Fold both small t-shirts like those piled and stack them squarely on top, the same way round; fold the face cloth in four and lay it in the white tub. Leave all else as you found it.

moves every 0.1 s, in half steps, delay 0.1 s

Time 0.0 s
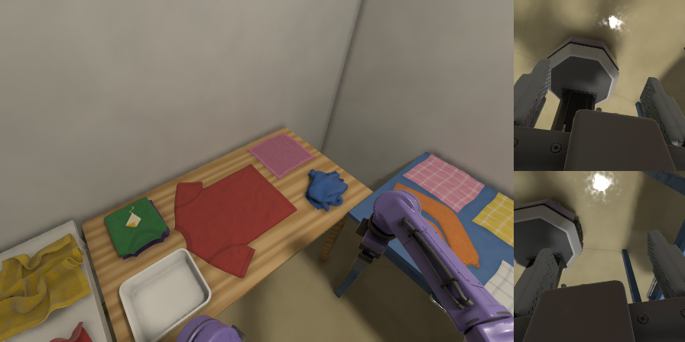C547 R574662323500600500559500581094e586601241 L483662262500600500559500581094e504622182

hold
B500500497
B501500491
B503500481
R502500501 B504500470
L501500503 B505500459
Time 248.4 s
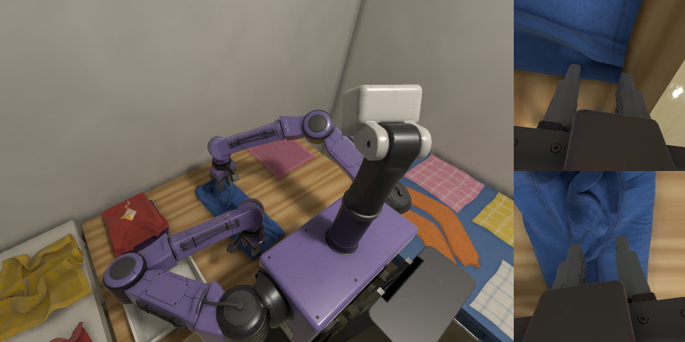C547 R468700410500600500568500573033e547619407 L496706348500600499566499425039e425650302

R496544507e491530503
R496542507e492532504
R496538505
R496532505
R497524503
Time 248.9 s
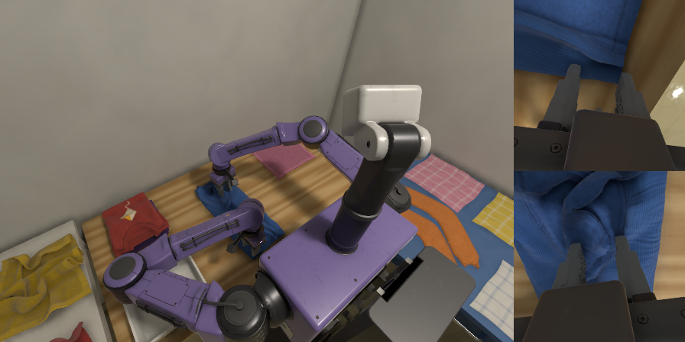C547 R467708412500600500568500573033e545625407 L496706348500600499566499425039e425651302

R499516502
hold
R501502503500500500490
R503500503500500500490
R503500503500500500490
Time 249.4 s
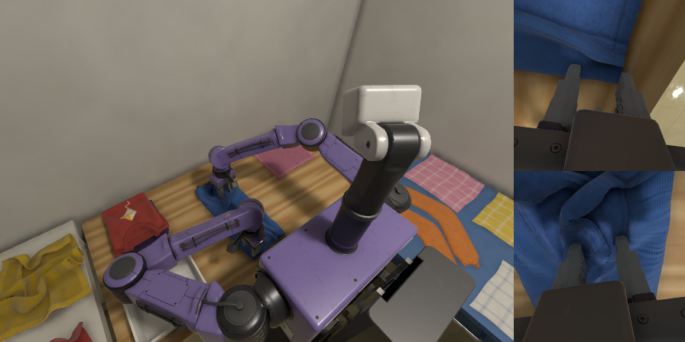C547 R467711412500600500568500573031e545626407 L496706348500600499566499425039e425650302

R503500503
R503500503500500500491
hold
R501498503500500500497
R501498503
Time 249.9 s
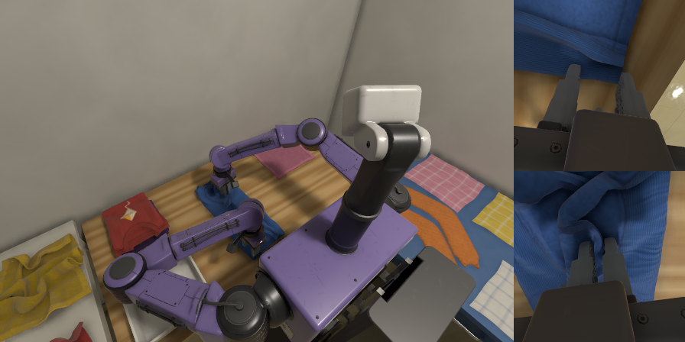C547 R467711413500600500568500573012e546626408 L496706348500600499566499425039e425651302

R503498503500500500497
hold
hold
R502500501
hold
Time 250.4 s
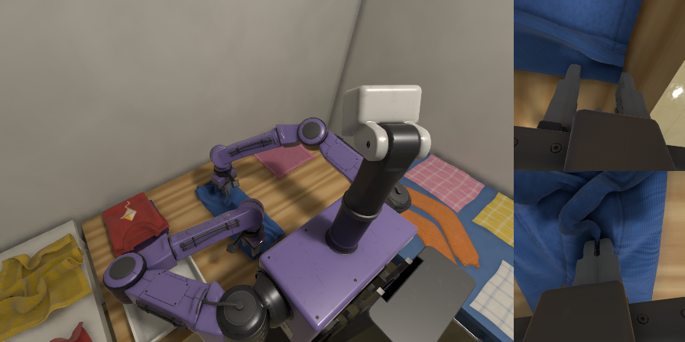C547 R468711413500600500568500573003e546625408 L496706348500600499566499425039e425651302

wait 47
R498498499
R497492497
R494482494
R488472490
R485464489
R483460486
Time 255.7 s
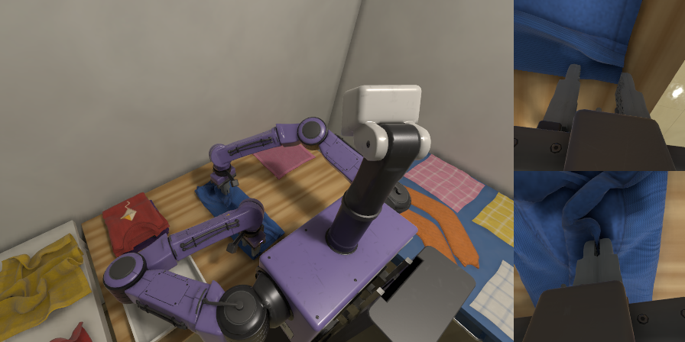C547 R467708412500600500568500573003e545624407 L496706348500600499566499425039e425651302

R483458488
R485462487
R488470490
hold
hold
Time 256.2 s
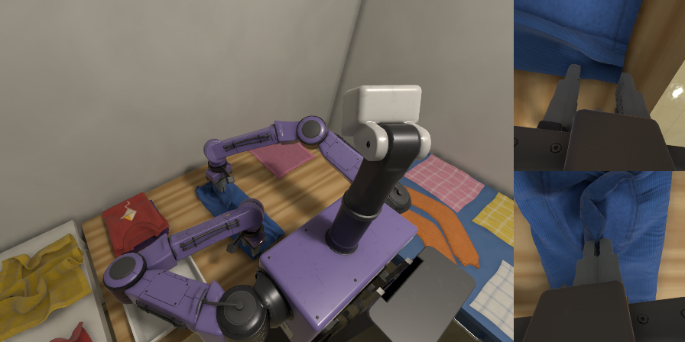C547 R464700410500600500568500573003e544621404 L496706348500600499566499425039e425651302

hold
hold
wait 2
R493500496503500499500
R488502492508500496500
R481504488510500495500
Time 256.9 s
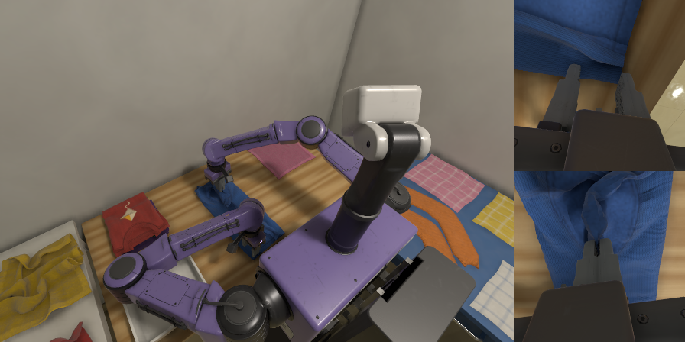C547 R463700409501600501568499573003e542621403 L496706348500600499566499425039e425651302

R478506485513500493500e469516472
R476508484513500493500
R476510484513500493500
R477514487512500495500
R478518485512500495500
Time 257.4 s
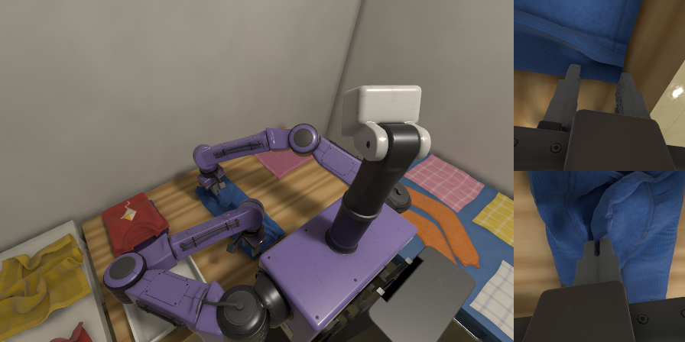C547 R458701407505599509568490573003e537624398 L496706348500600499566499425039e425651302

R479524487511500497500
R479528487509500497500
R481526488
R483522486504500499515
R483514486501500503500
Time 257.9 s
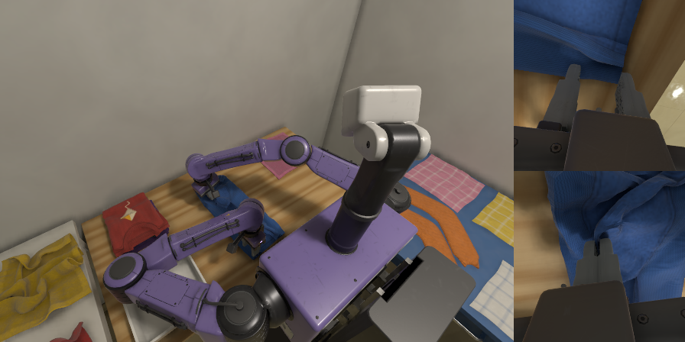C547 R454706404508599515567483572003e531629391 L496706348500600499566499425039e425651302

R483510488496500505500
R483506488491500508500
R483506488488500511500
R485504489486500512500
R487502488485500514500
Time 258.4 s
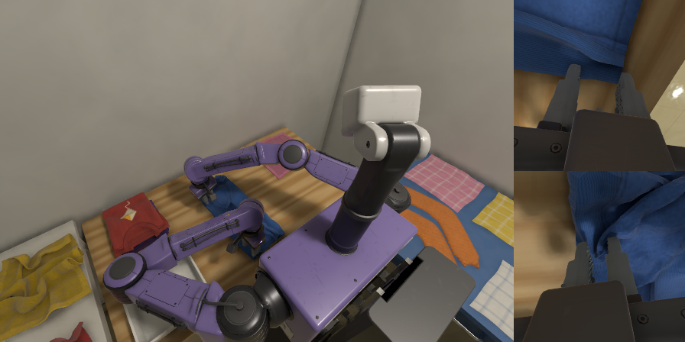C547 R450708401504599511568489573018e529632389 L496706348500600499566499425039e425651302

R490500491488498513500
R494498492491498510500
R497488497494498506500
R501474496497498503503
R504454499499496502500
